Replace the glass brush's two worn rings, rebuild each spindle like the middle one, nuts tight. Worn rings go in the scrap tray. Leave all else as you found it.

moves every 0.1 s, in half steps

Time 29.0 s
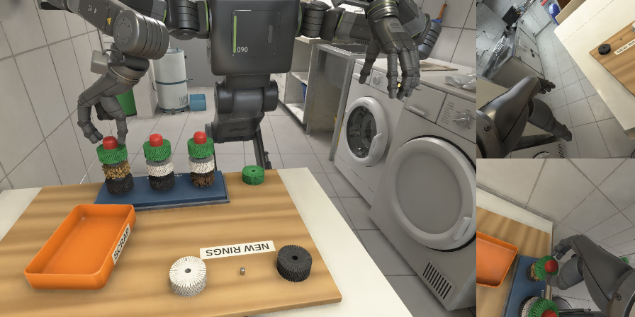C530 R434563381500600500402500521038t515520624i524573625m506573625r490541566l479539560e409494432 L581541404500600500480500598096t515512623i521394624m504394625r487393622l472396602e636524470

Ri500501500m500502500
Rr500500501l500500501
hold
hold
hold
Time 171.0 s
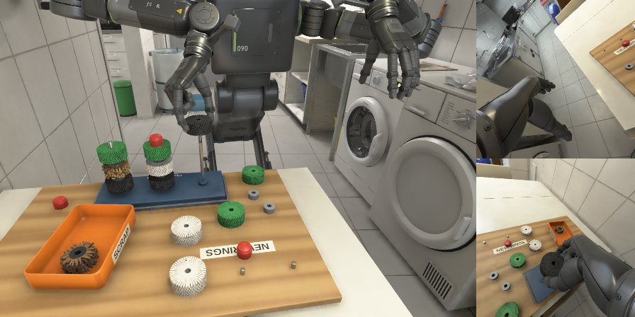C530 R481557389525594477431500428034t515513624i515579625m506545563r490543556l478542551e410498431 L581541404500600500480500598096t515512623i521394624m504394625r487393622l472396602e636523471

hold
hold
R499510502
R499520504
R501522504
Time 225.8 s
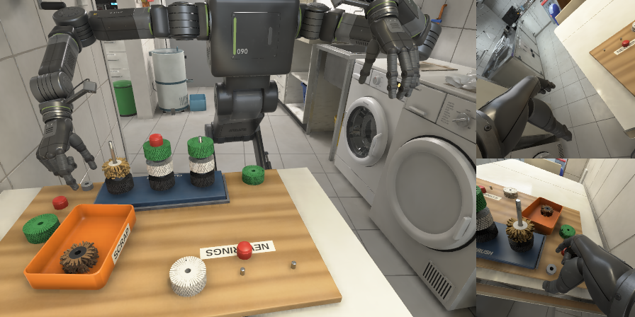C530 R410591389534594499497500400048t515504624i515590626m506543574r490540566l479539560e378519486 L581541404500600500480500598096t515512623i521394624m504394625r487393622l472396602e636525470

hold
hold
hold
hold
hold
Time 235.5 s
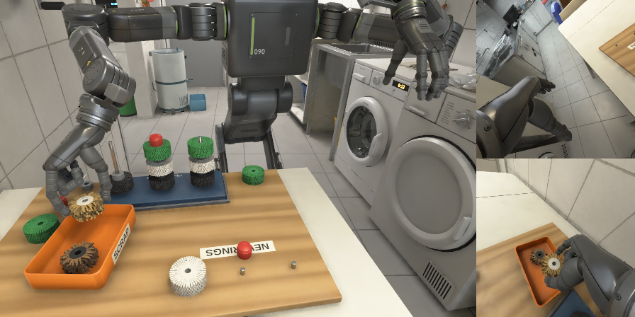C530 R434579348521594473421500438033t515514624i515579625m506545563r490543556l478542551e407515444 L595541402500600500480500598096t515512623i521394624m504394625r487393622l472396602e650525468

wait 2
R499496504
hold
R501494502
hold
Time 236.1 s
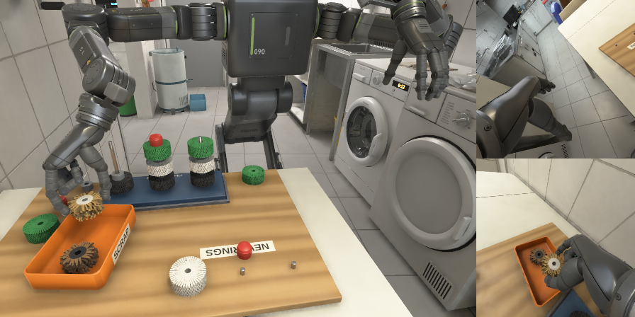C530 R434579348521594473421500438033t515514624i515579625m506545563r490543556l478542551e406515445 L595541402500600500480500598096t515512623i521394624m504394625r487393622l472396602e650525468

hold
R499520503
R499544503
R499562503e510512486
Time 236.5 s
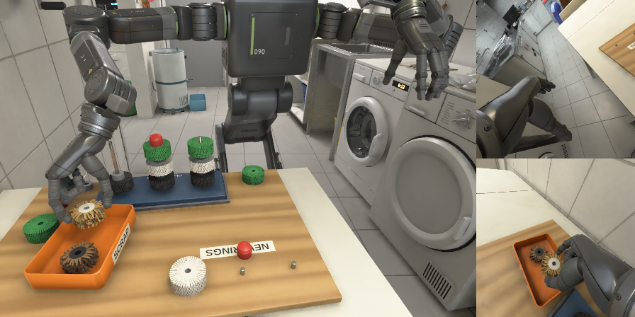C530 R433585348521594473421500438033t515514624i515579625m506545563r490543556l478542551e407517444 L595541402500600500480500598096t515512623i521394624m504394625r487393622l472396602e650525468

R501564502
R501550502t500516498
R501532504
hold
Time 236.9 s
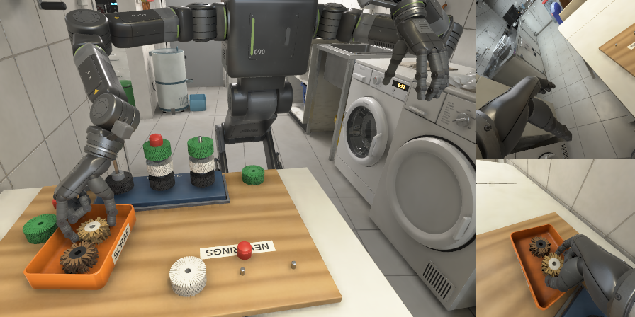C530 R433595348521594473421500438033t514514624i515579625m506545563r490543556l478542551e409519442 L595541402500600500480500598096t515512623i521394624m504394625r487393622l472396602e650525468

hold
hold
Rt501508499i501493499
Rt501500500i500499500
R501492502t500499500i500501500
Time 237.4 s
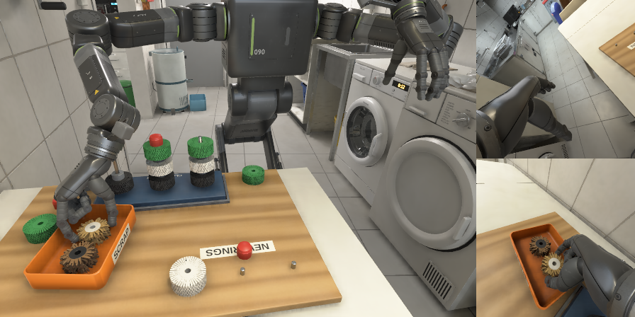C530 R433595348521594473421500438034t514514624i515580625m506545563r490543556l478542551e409519441 L595541402500600500480500598096t515512623i521394624m504394625r487393622l472396602e650525468

R501486502t500498500i500501500
R501470502t500498500i500502500
R506454500500498500500t500498500i500502500
R522444490500490500500t500492500i500508500m500499504r500498504l501498502
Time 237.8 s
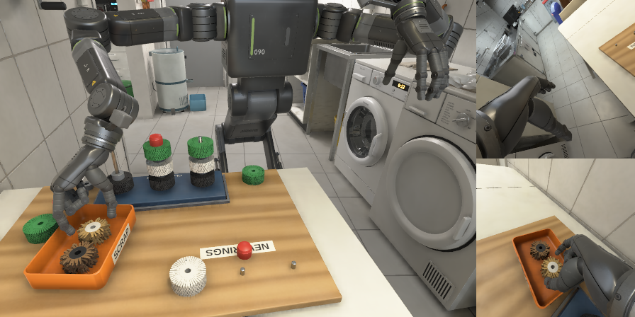C530 R434588348521594473422500437038t514511624i515583625m506545563r490543556l478542551e408518443 L595541402500600500480500598096t515512623i521394624m504394625r487393622l472396602e650525468

R544448479500478500500t500492500i500508500m500500506r500499503l500499503
R569466466500464500500m500500506r500498507l501498505
R588486455500452500500t501497500m500500506l500499503e535490459
R595498451500448500500m500499505r500500504
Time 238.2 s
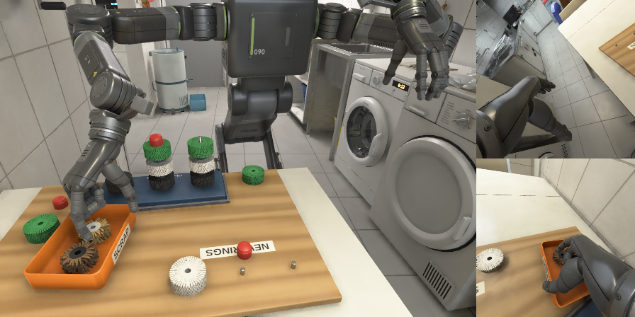C530 R449583340528594481443500418049t515503624i515590625m506544571r490540563l478540556e412516438 L595541402500600500480500598096t515512623i521394624m504394625r487393622l472396602e650525468

R595496451500450500500m500499504r500500502l500500502
R596498453500450500500r500500502
R596498453497448499500
R594498454497448499500r500500502l501500502
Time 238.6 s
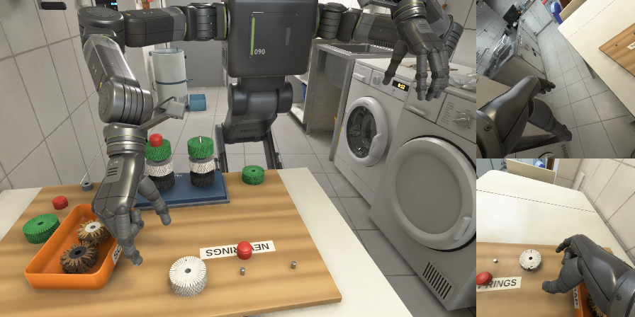C530 R470584330534594492477500403049t515503624i515590625m506544574r490541565l478540558e423517427 L595541402500600500480500598096t515512623i521394624m504394625r487393622l472396602e650525468

R585500457498450501500
R561510469498466501500
R532522487l500499501
R512516498500496500500
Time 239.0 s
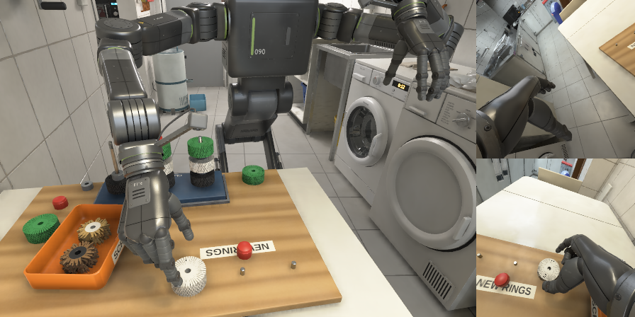C530 R481587324534594499496500400049t515503624i515590625m506544574r490541566l478539559e435522420 L595541402500600500480500598096t515512623i521394624m504394625r487393622l472396602e650525468

R503504501
hold
hold
hold
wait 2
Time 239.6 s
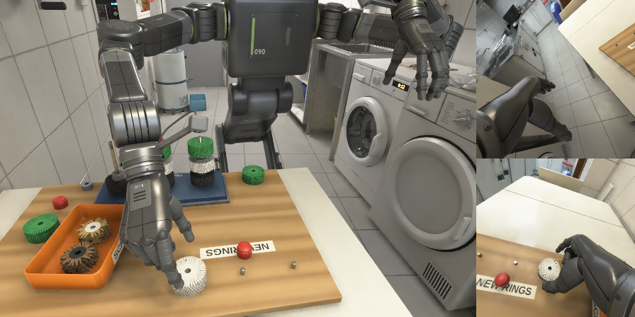C530 R481587324534594499497500400049t515503624i515590625m506544574r490541566l478539560e435523420 L595541402500600500480500598096t515512623i521394624m504394625r487393622l472396602e650525468

R501520502t500503500i500496500
R503540501t500508500i500492500m500500499r500500498l501501499
R505546503t500503500i500497500m500500501r500500499l501500500e517520494
R503534501t500499500i500502500
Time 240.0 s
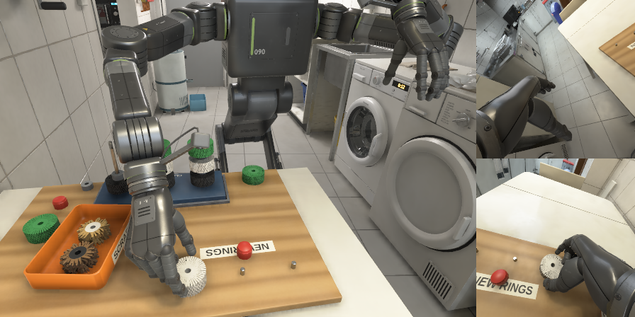C530 R481595324534594499497501400042t515507624i515585625m506543574r490541565l479539559e438526419 L595541402500600500480500598096t515512623i521394624m504394625r487393622l472396602e650525468

R501518502m500500501r500500501
Ri500503500
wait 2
Rt500503500i500497500
Rt500509500i500491500
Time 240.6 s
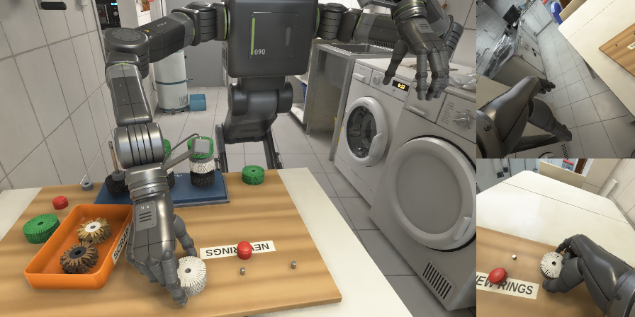C530 R481597324534594499497500400046t515505624i515588625m506544575r490541566l479539560e438527419 L595541402500600500480500598096t515512623i521394624m504394625r487393622l472396602e650525468

Rt500512500i500487500
Rt500511500
Rt500502500i501497500m500500499r500500499
Rt500507499i501492499m500500497r500500497l500501498
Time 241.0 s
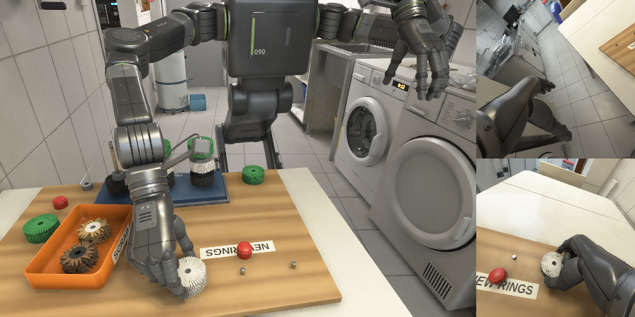C530 R481597324534594499497500400034t515513625i515580625m506544575r490541566l479539560e438527419 L595541402500600500480500598096t515512623i521394624m504394625r487393622l472396602e650525468

Rt501513498i502487498l501500497
Rm500500497r500500497l501500497
Rt501516498i501485498m500500497r500500497l501500497
Rm500500497r500500497
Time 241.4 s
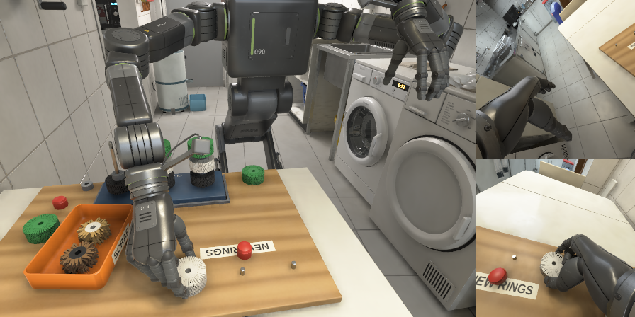C530 R481597324534594499497500400033t515514624i516579625m506544571r490540563l479539557e438527419 L595541402500600500480500598096t515512623i521394624m504394625r487393622l472396602e650525468

Rm500500497r500500497l500500498
Rm500500497r500500497l500500498
hold
R499494503m500500497r500501497l500501498
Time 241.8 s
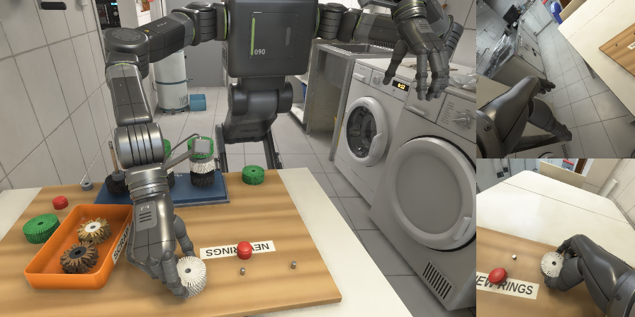C530 R481597324534594499497500400033t515514624i515579625m506544567r490540559l479539553e438527419 L595541402500600500480500598096t515512623i521394624m504394625r487393622l472396602e650525468

R499474503
R496452508m500500497
R479438530
R457436555m500501498r500501499l500501499
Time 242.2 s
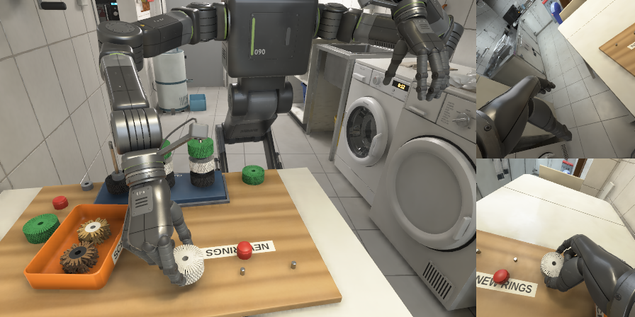C530 R480589326534594499497500400033t515514624i515579625m506544564r490541557l479540552e433523421 L595541402500600500480500598096t515512623i521394624m504394625r487393622l472396602e650525468

R442442572
R438448578e414464565
R436450581500500500500t502515498r499501499l500501500e419470572
R438450580e426480576
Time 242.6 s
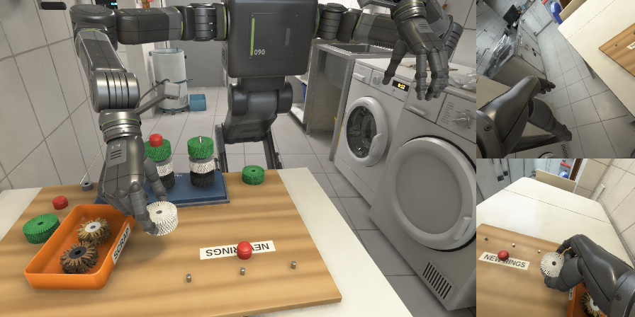C530 R467578341534594498496500400033t515514624i515579625m506545563r490542556l478541551e415515434 L595541402500600500480500598096t515512623i521394624m504394625r487393622l472396602e650525468

R436450581e431488582
R436452581e440490584
R438452578
R438450578
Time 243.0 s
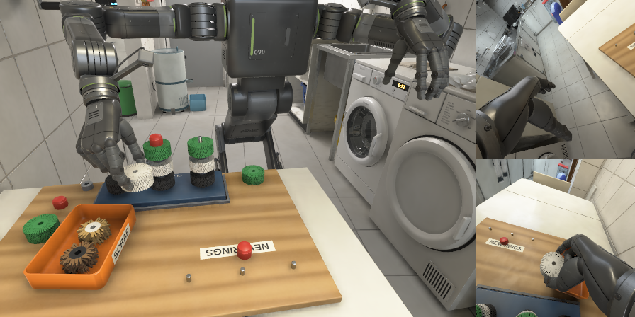C530 R453568358534594498496499400033t516514624i515579625m506545563r490543556l478542551e401513453 L595541402500600500480500598096t515512623i521394624m504394625r487393622l472396602e650525468

R438450580
R438450580
R440450577
R442456572
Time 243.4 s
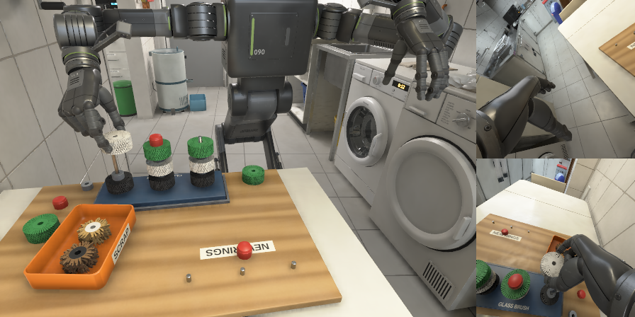C530 R440558374534594498496499400033t516514624i515579625m506545563r490543556l478542551e394515472 L595541402500600500480500598096t515512623i521394624m504394625r487393622l472396602e650525468

R459480554
R475502532
R490508514
hold
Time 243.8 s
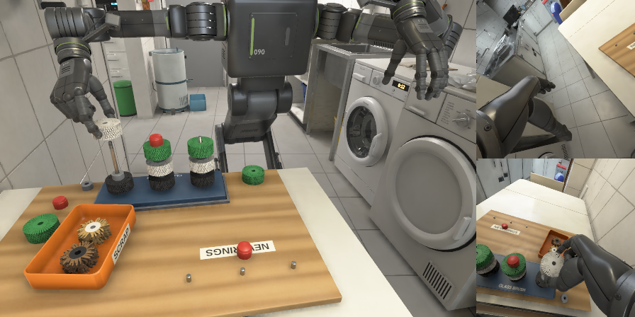C530 R433557382534594498496500400033t516514624i515579625m506545562r490543556l478542551e392517481 L595541403500600500480500598096t515512623i521394624m504394625r487393622l472396602e650525468

hold
hold
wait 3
R502498499
Rt500515498r500501500
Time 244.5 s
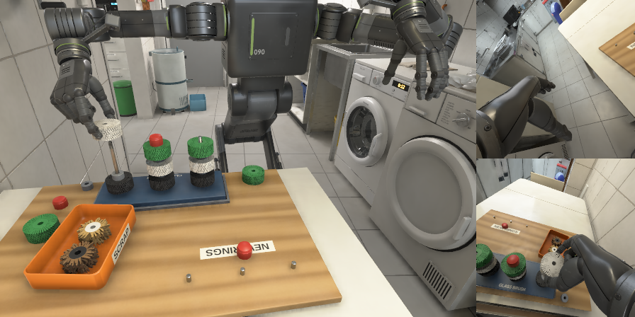C530 R433557382534594499496500400033t516514624i515579625m506545562r490543556l478542551e392517481 L595541402500600500480500598096t515512623i521394624m504394625r487393622l472396602e650525468

hold
R503498501
hold
R503500501
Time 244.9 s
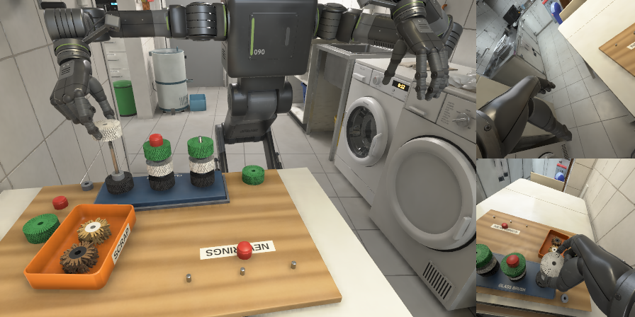C530 R433557381534594499497500400033t515514624i515579625m506545562r490543556l478542551e392517481 L595541402500600500480500598096t515512623i521394624m504394625r487393622l472396602e650525468

R503508503
R503518503
R503520501
R503514501
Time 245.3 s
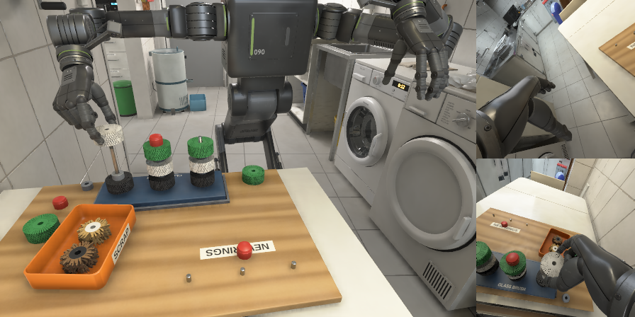C530 R434561382534594499497500400033t515514624i515579625m506545562r490543556l478542551e392517481 L595541402500600500480500598096t515512623i521394624m504394625r487393622l472396602e650525468

R503506501
hold
hold
R501514502
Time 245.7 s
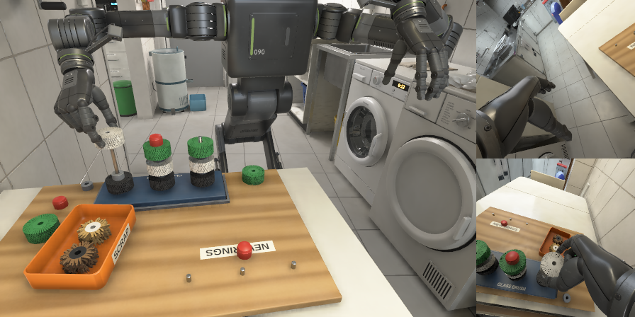C530 R434562382534594499497500400033t515514624i515579625m506545562r490543556l478542551e392517481 L595541402500600500480500598096t515512623i521394624m504394625r487393622l472396602e650525468

R501534502
R503548501
R503554501
R503554501
